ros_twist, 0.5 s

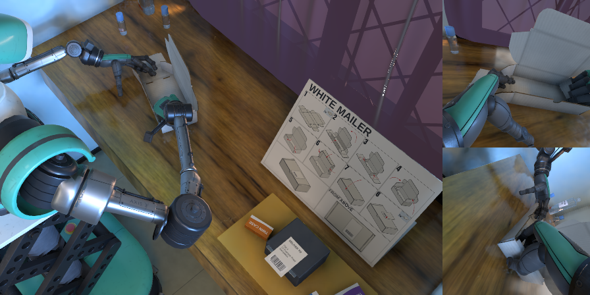R 472 -72 22, 26 1 -97, 9 100 3, 13, tips 16 24 124, 16 61 124, 6 43 74, -10 40 63, -21 39 57. L 498 118 30, -3 -79 -61, -100 5 -1, 96, tips 15 21 118, 21 -110 122, 4 -130 108, -11 -113 119, -28 -108 100. Base. Camera -26 -786 1185, 39 39 -84, 70 -71 0

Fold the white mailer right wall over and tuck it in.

right_twist: {linear: {x: 0.000, y: 0.000, z: 0.000}, angular: {x: 0.00, y: 0.00, z: 0.00}}
right_gripper: {position: 0.000}
right_thumb: {thumb_x: -0.003, thumb_y: -0.024, thumb_z: 0.008}
right_index: {index_x: -0.006, index_y: 0.025, index_z: 0.009}
right_middle: {middle_x: 0.000, middle_y: 0.004, middle_z: -0.007}
right_ring: {ring_x: -0.002, ring_y: -0.001, ring_z: -0.010}
right_little: {little_x: 0.001, little_y: 0.002, little_z: -0.008}
left_twist: {linear: {x: 0.000, y: 0.000, z: 0.000}, angular: {x: 0.00, y: 0.00, z: 0.00}}
left_gripper: {position: 0.096}
left_thumb: {thumb_x: 0.000, thumb_y: -0.007, thumb_z: 0.002}
left_index: {index_x: 0.001, index_y: 0.011, index_z: 0.003}
left_middle: {middle_x: 0.000, middle_y: 0.010, middle_z: 0.008}
left_ring: {ring_x: 0.000, ring_y: -0.004, ring_z: -0.003}
left_little: {little_x: 0.000, little_y: -0.005, little_z: -0.003}
cmd_vel: {linear: {x: 0.000, y: 0.000}, angular: {z: 0.000}}
